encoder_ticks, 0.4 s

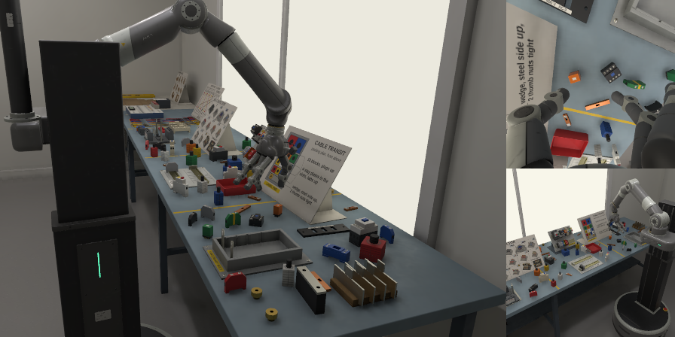R joints 97 55 -12 85 -2 52 130, -110 -584 132, -2 6 -100, -22 97 7, 76, tips 0 -51 176, 30 124 157, 0 49 178, -30 124 157. Torso joints 922. Base. Camera -1357 78 608, 86 -41 -29, -42 -91 3
3150,2675,1906,3016,2029,2637,3532,76,0,-51,176,30,124,157,0,49,178,-30,124,157,922,0,0,2048

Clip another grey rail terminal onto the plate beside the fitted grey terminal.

3148,2674,1907,3017,2029,2637,3532,77,0,-51,176,30,124,157,0,49,178,-30,124,157,922,29,0,2048
